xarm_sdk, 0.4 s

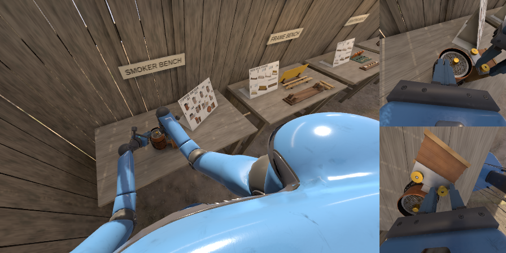R 600 -103 174, -1 0 -100, -94 -33 1, 33. L 664 12 187, 64 -58 -50, -67 -74 0, 3. Base. Head -25 52. Camera 97 -32 904, 56 -26 -79, -42 -91 0
right.set_servo_cartesian([599.5, -103.0, 174.0, 179.6, 0.3, -70.6])
right.set_gripper_position(300)
left.set_servo_cartesian([663.7, 11.8, 187.3, -179.9, -60.1, -42.5])
left.set_gripper_position(28)
base.move(0.0, 0.0, 0.0)
head.move(-25.1, 52.2)

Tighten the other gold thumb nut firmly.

right.set_servo_cartesian([600.0, -103.2, 173.4, 180.2, 0.2, -20.4])
left.set_servo_cartesian([663.2, 11.6, 184.1, -180.1, -59.7, -42.3])
left.set_gripper_position(56)
base.move(0.2, 0.0, 0.0)
